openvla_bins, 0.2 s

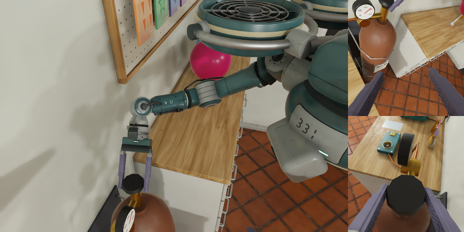R -117 201 687, -8 99 -7, -99 -7 12, 63. L 119 253 437, -17 12 98, 65 -73 21, 80. Camera 1851, -2 -77 -63

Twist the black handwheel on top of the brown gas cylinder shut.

128 128 128 129 146 143 169 128 128 128 128 128 128 255
